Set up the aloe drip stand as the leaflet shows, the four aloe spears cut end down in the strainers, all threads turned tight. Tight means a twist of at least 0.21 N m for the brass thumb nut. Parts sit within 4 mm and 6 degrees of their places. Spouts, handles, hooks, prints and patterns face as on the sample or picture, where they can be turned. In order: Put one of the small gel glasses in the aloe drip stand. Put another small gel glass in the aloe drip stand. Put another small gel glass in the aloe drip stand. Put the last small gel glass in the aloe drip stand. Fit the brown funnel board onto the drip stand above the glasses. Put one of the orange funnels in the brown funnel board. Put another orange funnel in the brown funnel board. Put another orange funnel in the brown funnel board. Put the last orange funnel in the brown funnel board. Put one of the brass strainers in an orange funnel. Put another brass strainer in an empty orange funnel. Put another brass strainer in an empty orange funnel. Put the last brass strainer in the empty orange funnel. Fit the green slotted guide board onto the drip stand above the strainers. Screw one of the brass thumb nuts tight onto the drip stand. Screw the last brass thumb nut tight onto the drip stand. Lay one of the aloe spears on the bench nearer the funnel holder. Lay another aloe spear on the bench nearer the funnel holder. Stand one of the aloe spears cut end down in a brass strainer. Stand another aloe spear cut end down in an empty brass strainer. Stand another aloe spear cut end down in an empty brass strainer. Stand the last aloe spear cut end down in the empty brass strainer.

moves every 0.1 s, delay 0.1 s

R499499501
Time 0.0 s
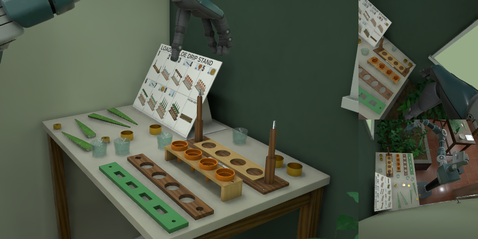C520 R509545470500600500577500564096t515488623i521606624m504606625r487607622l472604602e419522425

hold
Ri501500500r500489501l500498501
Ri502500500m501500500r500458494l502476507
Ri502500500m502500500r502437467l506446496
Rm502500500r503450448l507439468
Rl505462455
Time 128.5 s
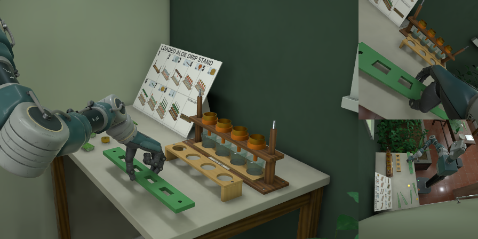C520 R478631503500600500582500557050t515513624i524578625m507578625r490542556l478541551e438569409

R535472528500501500500
R535473528
R535473527
R535472527
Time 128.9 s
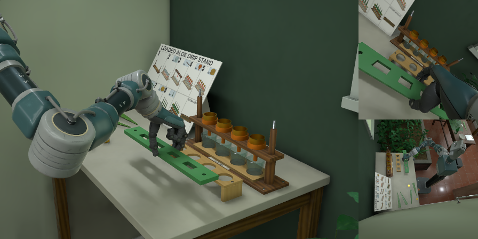C520 R493619514499600500583500556050t515513624i524578625m507578625r490542556l478541551e448576421

R535472528
R535473528500501499500e524497537
R535473528
R535472527
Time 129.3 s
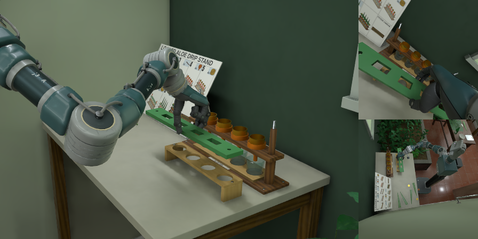C520 R509607526499600500583500556050t515513624i524578625m507578625r490542556l478541551e458577437

R534472527
R535472527
R535473527
R534474527500501499500
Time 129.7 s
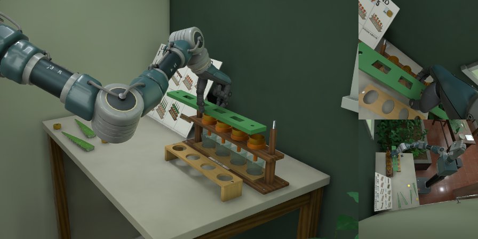C520 R523597537499600500583500556050t515513624i524578625m507578625r490542556l478541551e467572455

R529482524
R523496519
R515507511
R506511504
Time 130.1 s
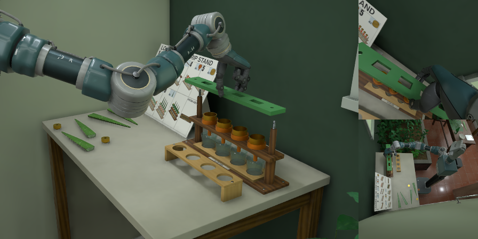C520 R539589549499600500583501555050t515513624i524578625m507578625r490542556l478541551e472565471

R500509501
hold
hold
Rt503527495r500501500
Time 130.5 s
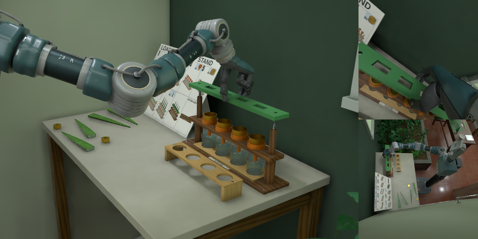C520 R541593550500600500583500555050t515513624i524578625m507578625r490542556l478541551e472566472

hold
R499499500
R499500499500501499500
R499501499
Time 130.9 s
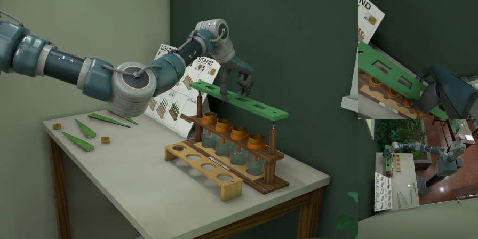C520 R541593550500600500583500555050t515513624i524578625m507578625r490543556l478541551e472566472

R498503500
R498502500
hold
hold
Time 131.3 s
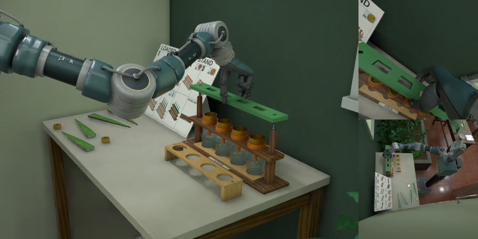C520 R541594549501600500584499554050t515513624i524578625m507578625r490543556l478541551e471567472

hold
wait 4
R498499500501500501500
R498499500501499501500
R499501500
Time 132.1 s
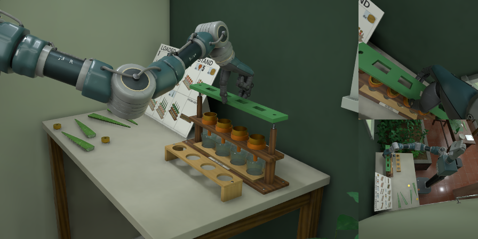C520 R541594549500600501584500554050t516513624i524578625m507578625r490543556l478541551e471567472

R498503500
R498504500
R498504500t501528495m499487497
hold
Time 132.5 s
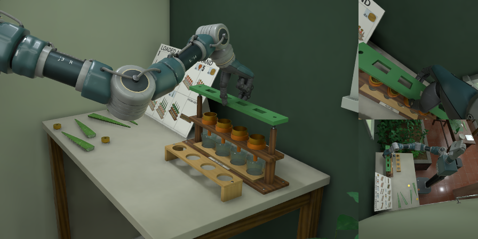C520 R541596549500600501583500555050t515513624i524578625m507578625r490543556l478541551e471568471

R498500501
hold
hold
R498504501
R498509501
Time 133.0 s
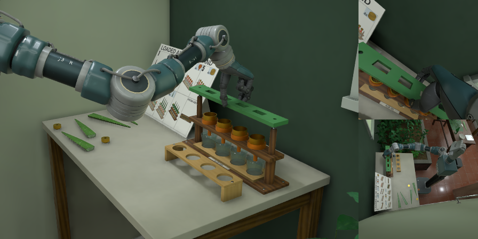C520 R541597549500600501583500555050t515513624i524578625m506578625r490543556l478541551e471568471

R499510500
R499507500
R498504500
hold
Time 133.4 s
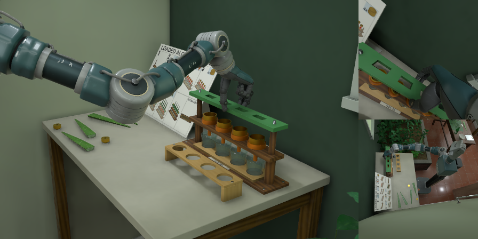C520 R541601549500600501583500555050t515513624i524578625m506578625r490543556l478541551e470570471

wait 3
Rt501514498i500493499m500493498
R499499501t500499500i500499500m500499500
Ri500501500m500501500
Rt500499500i500502500m500502500
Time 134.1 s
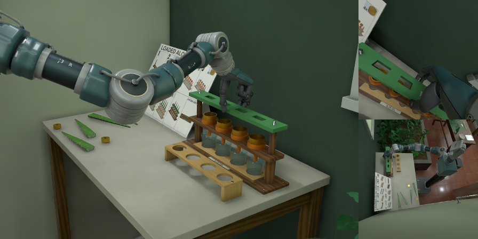C520 R541601549500600501583500555053t515510624i524578625m506578626r490543556l478541551e470570471

R498498500t500499500i500503500m500503500
Rt500498500i500503500m500503500
R498495500t500494500i500507500m500507500r500498503l500499503
R498492500t500496500r500497504
R499488500t500498500r500498507l501498506e503492500
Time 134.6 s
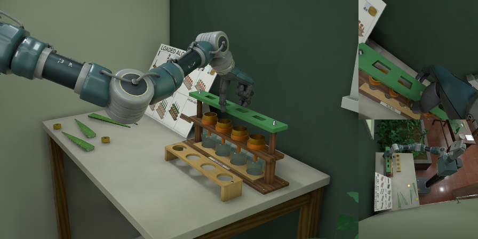C520 R541600549500600501583500555060t515508624i524583626m506583626r490542557l478541551e470570471

R499486500l501499504
R498487501r500500504l500500502
R498491501l500500502
R498494501r500500502
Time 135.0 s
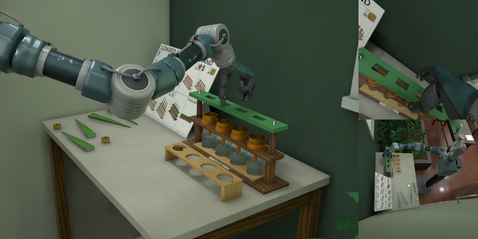C520 R541595549500600501584500555066t515506624i524587625m506587626r490540564l478540557e471567471

Rt500501500
Rl501500502
hold
hold
R498499498 B501499502
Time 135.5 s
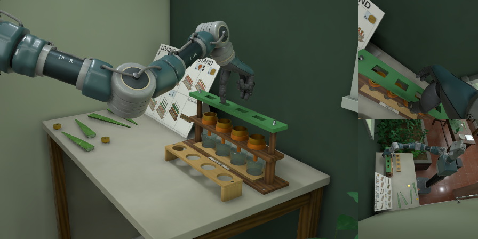C520 R541594549500600501583500555066t515506624i524587625m506587626r490540566l479539560e471567471

R497499495500501500500 B502498504
R497500492500502500500 B503496507
R496500489500503500500 B504495510
R495500486500503500500 B506493514
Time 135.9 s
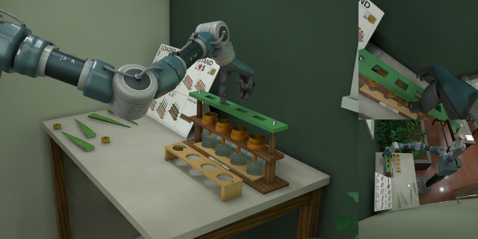C520 R541594549500600501584500555066t515506624i524587625m506587626r490540566l479539560e473567470

R494500484500503500500 B507492516
R494499483499503500500 B508491518
R492499481499504500500 B509491519
R492499479500504500500 B509490521
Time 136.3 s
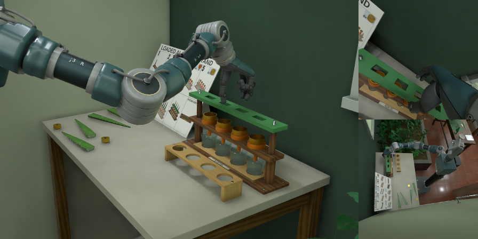C520 R541594549500600500584500555066t515506624i524587625m506587626r490540566l479539560e477569467

R492499478500504500500 B509490522
R492499477500504500500 B510490522
R492499477500505500500 B510489522
R492500478500505500500 B510489522
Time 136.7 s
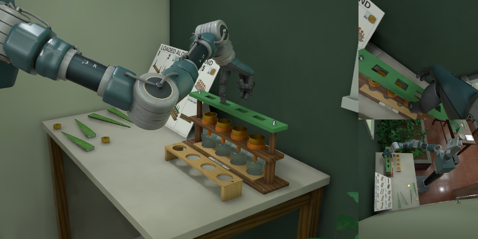C520 R541594549500600501584499555066t515506624i524587625m506587626r490540566l479539560e484570464

R492499478500504500500 B509490522
R493499479499504500500 B509491520
R493499482499504500500 B508491519
R494499484500503500500 B507492517
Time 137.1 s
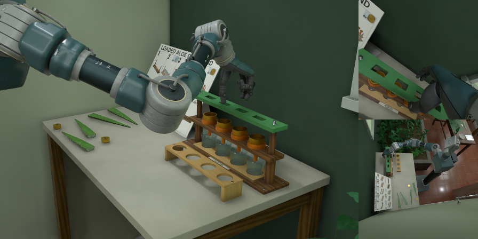C520 R541594549500600501584499555066t515506624i524587625m506587626r490540566l479539560e491571461

R494500486500502500500 B506493514
R495499488500502500500 B505494511
R496499491500502500500 B504496509
R497499495 B502497506
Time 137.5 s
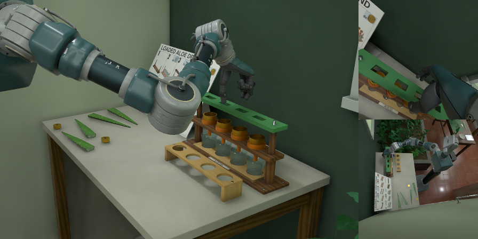C520 R541594549500600501584499555066t515506624i524587625m506587626r490540566l479539560e495571459

R498499498
R498499499
hold
hold
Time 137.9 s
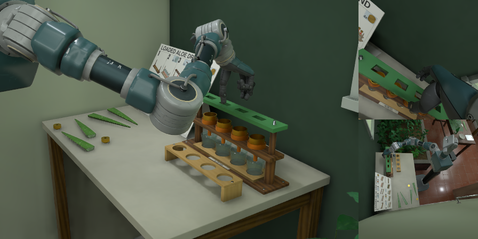C520 R541594549500600501583499555066t515506624i524587625m506587626r490540566l479539560e496571459

hold
R498494500t500504500i500496500m500496500
R497488500t500505500i500495500m500495500
R492480502500499500500m500495500
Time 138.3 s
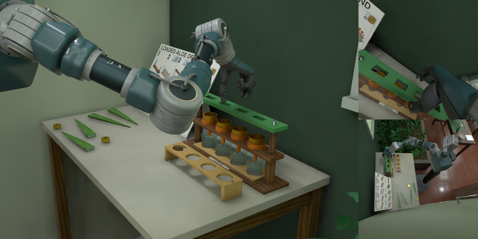C520 R541593549500600501583499555062t515508624i524585625m506585626r490540566l479539560e496571459

R484477505500498500500t500504500i500495500m500495500
R470486511500496500500t500504500i500496500m500496500
R458500515500494500500t500499500i500499500m500499500
R452512516499493500500t501508500i500496500m500496499l500500499
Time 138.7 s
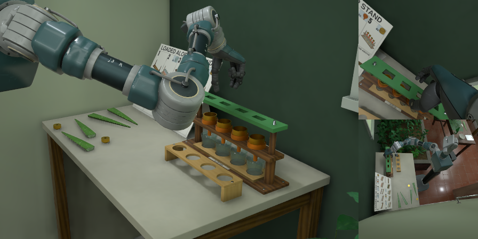C520 R532586552500600501581499559051t515513624i524580625m506580626r490540566l479539560e497569461

R452517516499494500500t500501500i500499500m500499500l500499500
R452518517500494500500t500506499i500497499m500497499l500500499
R451518517500493500500t500499500i500501500m500501500l500500501
R451519517500493500500t500499500i500501500
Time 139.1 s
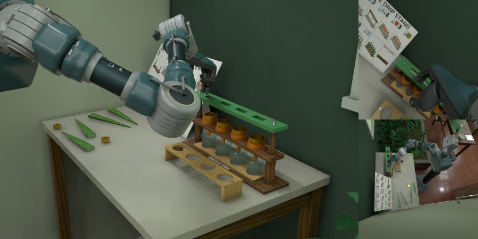C520 R512593559501600501575499566045t515517624i524577625m506577625r490540566l479539559e495575465

R452518517500493500500e494514513
R452518516500493501500e493513515
R452518516500494501500e491515517
R452519517500494500500
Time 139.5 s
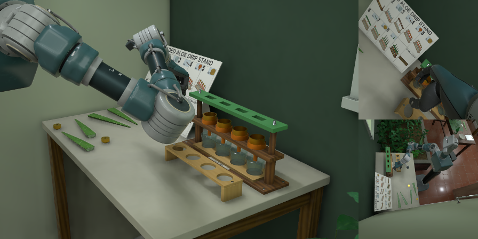C520 R491601567500600501568500574048t515516624i524578625m506578625r490540566l478539560e492581471

R451519517500493500500
R452518517500493500500
R452518516500493500500
R452519516500493500500
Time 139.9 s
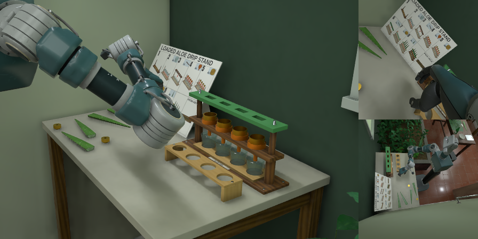C520 R470610574500600501560499580048t515516624i524578625m506578625r490540566l478539560e487589480

R452518517500493500500
R452518517500494500500e483512524
R452520516500494500500
R457525514500494500500
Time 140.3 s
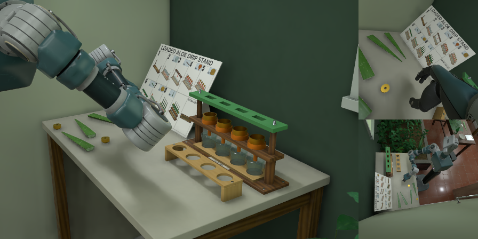C520 R452617581500600500553500585048t515516624i524578625m506578625r490540566l478539560e479596491

R464531512500495500500
R476533508500496500500
R486530504
R493523501
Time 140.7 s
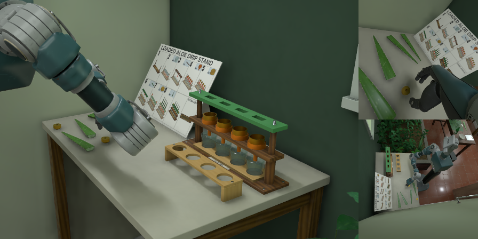C520 R436631586500600500546500589048t515516624i524578625m506578625r490540566l478539560e471602496

R497515500e500502497
R499507500e502499499
hold
hold
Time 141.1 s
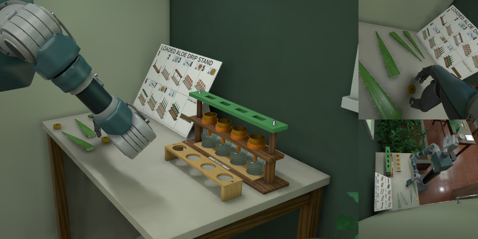C520 R436637586500600500546500589048t515516624i524578625m506578625r490540566l478539560e469603495

hold
R499503501t500505500i500495500m500495500
R499507503
R499512504t500505500i500495500m500495500
R499515503t500504500i500495500m500495500
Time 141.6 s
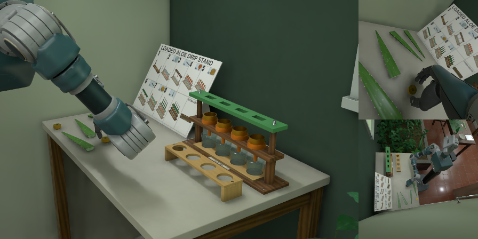C520 R436638587500600500546500589041t515519624i524575625m506575625r490540566l478539560e469603495

R499513501t500504500i500495500m500495500
R499509501t500504500i500495500m500495500
Rt500504500i500495500m500495500
R498501500t500504500i500495500m500495500
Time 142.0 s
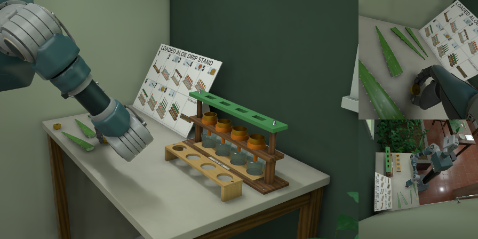C520 R436644588500600500546500589029t515524624i524568625m506568625r490540566l478539560e467605494

Rt500504500i500495500m500495500
Rt499500500i500495500m501500500
Rt500504499i499499499m500499499l501500499
Rt501509498i499498499m500497499r500500498l501500498
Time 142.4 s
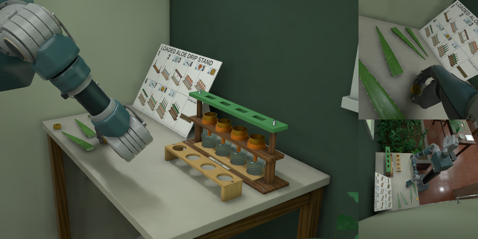C520 R436644588500600500546500589025t515525625i524564626m507565625r490540566l478539560e467605494

Rt502512498i499497499m499496499r500500497l501500497
Rt501508498m500497499r500500497
Rt501508498i500495499m500496499r500500497l501500497
Rt500508498r500500497
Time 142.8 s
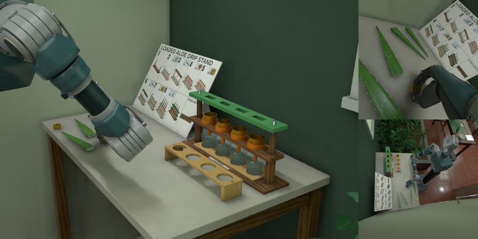C520 R436644588500600500546500589023t515527624i524565626m506565625r490540563l479539557e467605494

Rl500500498
Rm500495498r500500497l500500498
R500500500t501509498l500500498
Rr500501497l500501498
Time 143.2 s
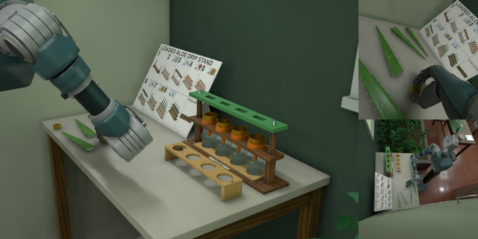C520 R436644588500600500546500589023t515527624i524565626m506565625r490540559l479539554e467605494

Rl500501498
Rt501510498
Ri499495499r500501499l500501499
Rl500501499
R499498500r500501499
R499493500t501511497r499501499l500501499
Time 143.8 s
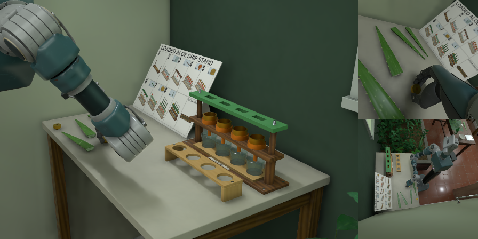C520 R436644588500600500546500589023t515527624i524564626m506565625r490541557l478541552e467605494

R500485500500499500500i499494498r499501499
R503476500r500501499
R511469500500497500500
R522466500500493500500e525481499
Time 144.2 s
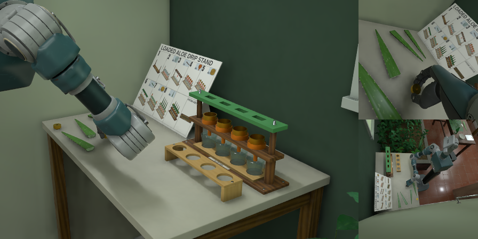C520 R437638588500600500545500589022t516527624i524564625m506565625r490542556l478542551e469603495

R532467500500491500500e531475494
R540470499500489500500
R542472499500488500500
R543473499500488500500
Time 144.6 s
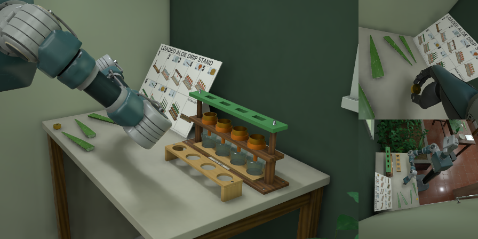C520 R450624587500600500533500594022t516527624i524564625m506565625r490543555l478542551e481594492

R543473500500488500500
R543473500500488500500
R543473499500488500500
R543473498500487500500
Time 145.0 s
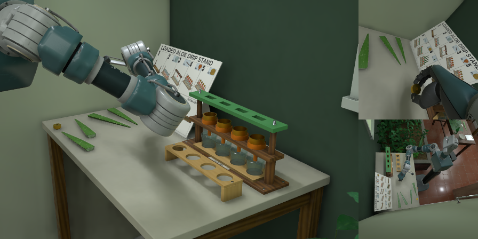C520 R470612587500600500515500599022t516527624i524564625m506565625r490543555l478542551e491582485

R543473499500487500500
R543473499500488500500
R542473499500488500500
R542473499500488500500
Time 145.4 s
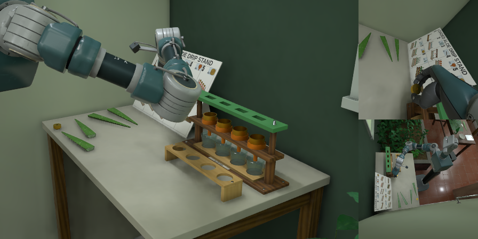C520 R489601586500600500496500600022t516527624i524564625m506565625r490543555l478542551e497572482

R542473499500488500500
R541474499500488500500
R535483499500489500500
R527498499500491499500
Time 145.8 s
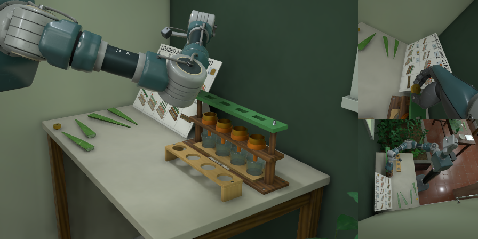C520 R509589586499600500478499598022t516527624i524564625m506565625r490543555l478542551e500564486

R517508499500495499500
R507511500500498499500
R501509500
hold
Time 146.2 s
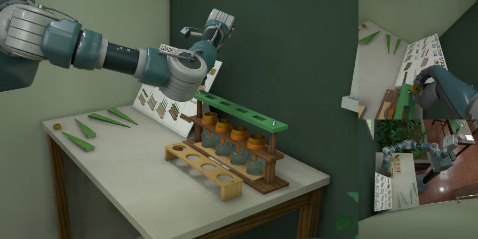C520 R517590586500600500470499595022t516527624i524564625m506565625r490543555l478542551e500562489

hold
hold
hold
R497504498
R497508497
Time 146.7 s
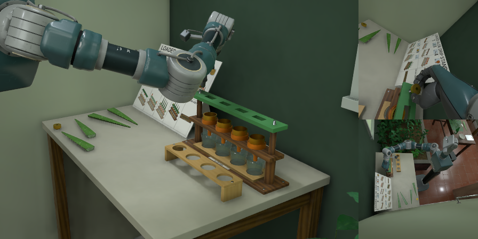C520 R518592586500600500469500595022t516527624i524564625m506565625r490543555l478542551e500563489

R498509498
R498507499
hold
hold
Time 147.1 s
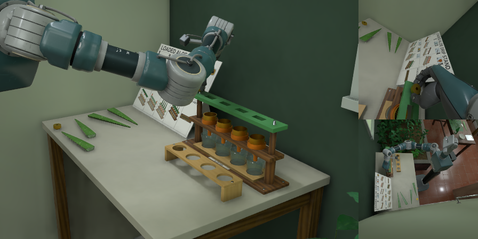C520 R517596585500600501469500595022t516527624i524564625m506565625r490543555l478542551e499565488

hold
R498501503t501508499i499495499
R498502507t500503500i500498500m500498500
R497503511t500500499i500501500m500501500
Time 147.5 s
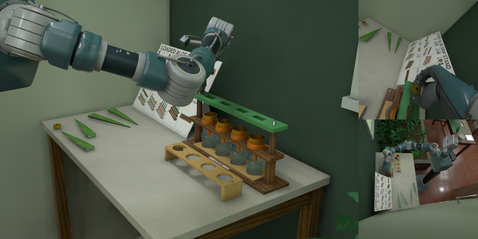C520 R517596586500600501470500595023t516526625i524564625m506564625r490543555l478542551e499565488

R495504514t500501499i500503500m500503500
R494503515t500502499i500504500m500504500
R493501514t500506499i500504500m500504500
R488500513t499507499i500507500m500507500r500499502l500499501
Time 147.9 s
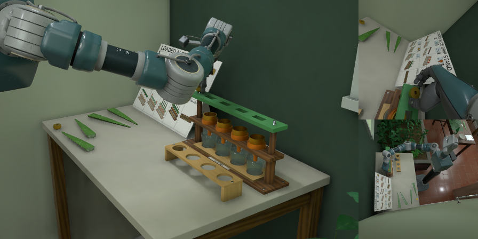C520 R517597589500600500470500595039t516512625i524567625m506567625r490543555l478542551e498565492

R485500512t499506499i500512500m500511500
R484501515t501504499i500515500m500515500r500500505l501498505
R485500518t503505500i500514500m500514500r500499504l501499504
R489500522501499501500t503509500r500499507l501499506
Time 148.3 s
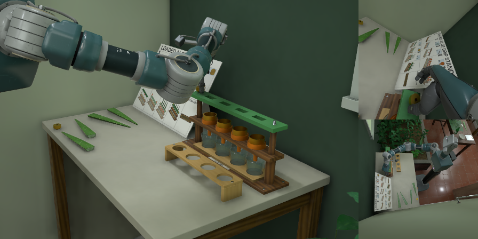C520 R514598592501600499470501595068t515498624i524581625m506581625r490542559l478540554e498565495

R496500523t498513500
R506500517t493512500r500499504l501499503
R512499505t491509500l500500502
R512498495t497500500l500500501
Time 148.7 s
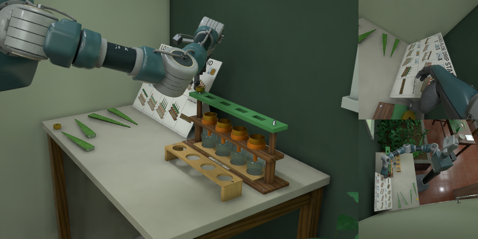C520 R513598601500600499469501595062t517509624i524587625m506587625r490540565l479539559e496564503

R509497489t498496500
R505499486e504498490
R502500483t501490500
R496500483t504488501
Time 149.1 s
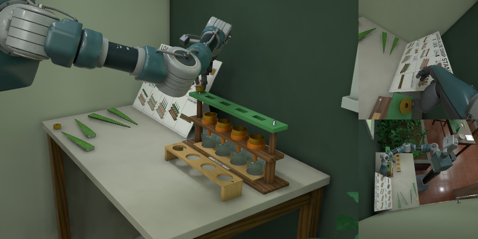C520 R517598597500600500469500595057t511515624i524587625m506587625r490540566l479539559e497563500

R490500487t507488501
R484500495t509492500
R482500503t509497500
R485500511t506502500
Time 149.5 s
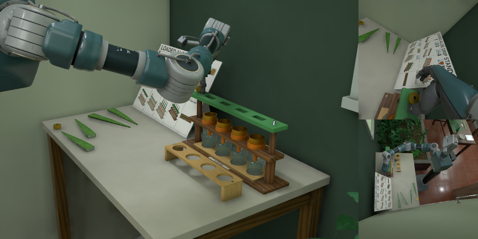C520 R514598592500600500469500595073t515499624i524587625m506587625r490540566l479539559e498565494

R489500516t504505501
R495500518t500508501
R501500517t496510501
R508500512t491511501
